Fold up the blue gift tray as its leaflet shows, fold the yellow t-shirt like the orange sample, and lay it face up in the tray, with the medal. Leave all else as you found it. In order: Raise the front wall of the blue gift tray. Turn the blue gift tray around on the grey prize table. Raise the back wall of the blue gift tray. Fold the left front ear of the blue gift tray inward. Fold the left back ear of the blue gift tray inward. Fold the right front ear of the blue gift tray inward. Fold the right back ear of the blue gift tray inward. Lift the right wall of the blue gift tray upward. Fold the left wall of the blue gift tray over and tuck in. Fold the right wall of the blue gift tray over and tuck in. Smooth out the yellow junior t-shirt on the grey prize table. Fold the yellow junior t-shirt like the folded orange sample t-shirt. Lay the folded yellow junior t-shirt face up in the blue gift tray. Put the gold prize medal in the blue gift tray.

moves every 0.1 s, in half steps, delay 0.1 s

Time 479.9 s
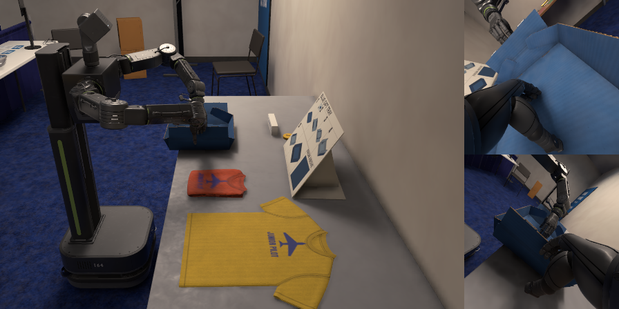C528 R462677631500598518498482598056t513505604i517573605m503573605r489574602l478574592e399628570 L458698700501600497481503598081t513509603i518411604m503410605r490410602l477412586e415629780

R501494530m500502500
R501496530 Lm499504501
R499498530e514492512
R500498531e509488510
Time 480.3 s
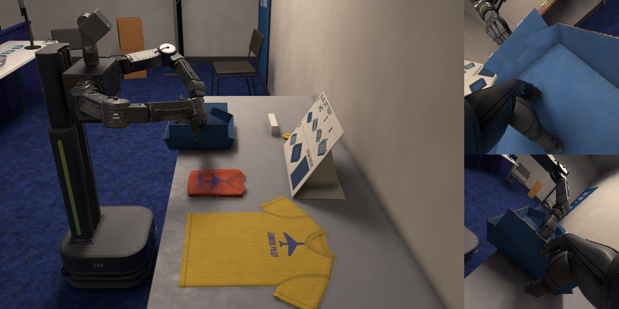C528 R462676636500598518498482598056t513505604i517573605m503573605r489574602l478574592e400628572 L458699700501600497481503598081t513509603i518411604m503410605r490410602l477412586e415629780

R500500531m500503500
R500500531
R500502531503500500500 Lm500504503
R500506528
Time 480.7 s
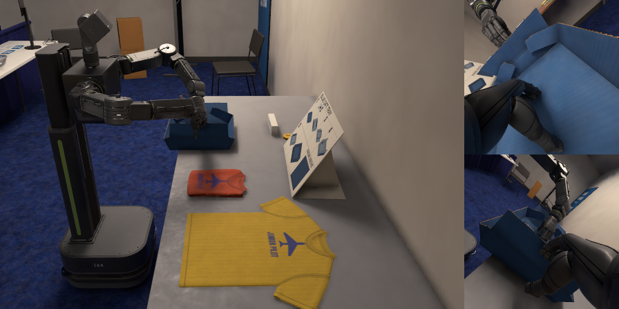C528 R461676642500598518498482598056t513505604i517573605m503573605r489574602l478574592e402626574 L458699699501600498481502598081t513509603i518411604m503410604r490410602l477412586e415629780

R500508528 Lt500496501
R500512528m500504500
R500514528 Lm499504503
R500518526
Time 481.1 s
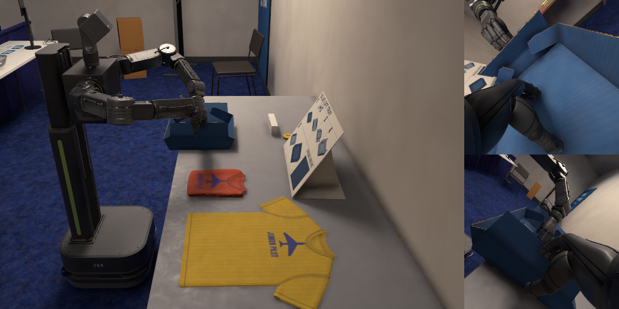C528 R461677647500598519498481598055t513505604i517572605m503573605r489574602l478574592e404627575 L458699699501600498481503598081t513509603i518411604m504410605r490410602l477412586e415629780

R501522521
R500520516i500502500m500504500
R501514508
Ri500502500
